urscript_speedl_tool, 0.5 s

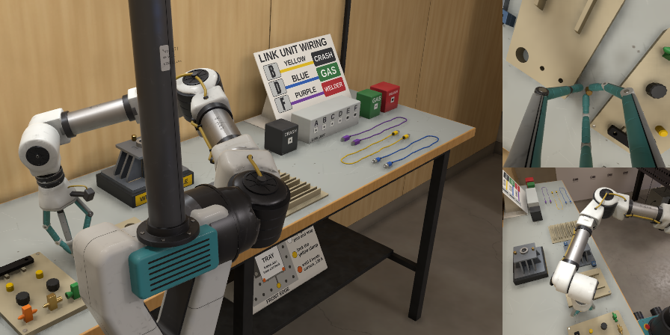R -391 845 1268, 14 98 15, -68 20 -71, 14, tips 0 -13 200, 11 6 200, -12 6 199. Base. Camera 868, 1 44 90, 100 -2 0

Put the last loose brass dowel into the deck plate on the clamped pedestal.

speedl(in_tool([0.000, -0.001, -0.008, -0.21, 0.00, 0.00]), a=5)
rq_move(255)
set_thumb([0.000, 0.000, 0.000])
set_index([0.001, 0.000, -0.002])
set_middle([0.000, 0.000, 0.000])
set_base([0.000, 0.000, 0.000])
